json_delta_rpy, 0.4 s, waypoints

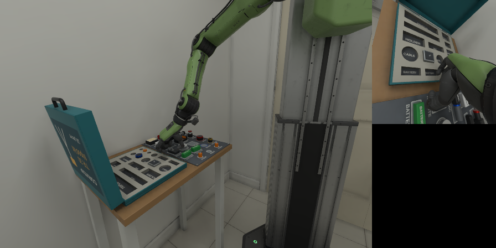R 111 -559 843, -21 -3 -98, 56 -82 -10, 29, tips 16 16 107, 16 77 108, 7 43 74, -10 40 66. Base. Camera 719 -236 1159, -89 -36 -27, -36 93 -6

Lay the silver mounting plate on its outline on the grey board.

{"arm": {"position": {"x": 64.1, "y": -38.6, "z": -0.8}, "rotation": {"roll": -1.2, "pitch": -3.5, "yaw": 28.0}, "thumb": {"thumb_x": -0.1, "thumb_y": -0.1, "thumb_z": 0.0}, "index": {"index_x": -0.4, "index_y": 0.1, "index_z": -0.1}, "middle": {"middle_x": 0.0, "middle_y": 0.0, "middle_z": 0.1}, "ring": {"ring_x": 0.0, "ring_y": -0.1, "ring_z": 0.0}}, "base": {"forward": -0.1, "left": 0.0, "turn_left": 0.0}}
